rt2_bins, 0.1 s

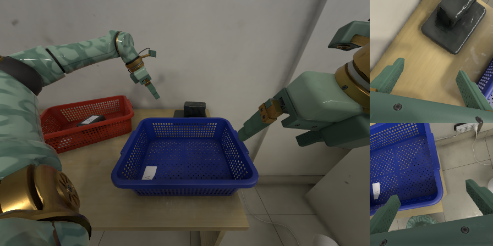R 518 70 208, 26 41 -87, 71 -70 -12, 108. L 572 558 161, 43 -12 -90, -39 -92 -6, 86. Camera 277 63 353, 59 59 -55, 71 -71 0

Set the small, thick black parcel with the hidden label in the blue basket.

0 128 128 128 128 128 128 4 144 117 127 130 126 113 56
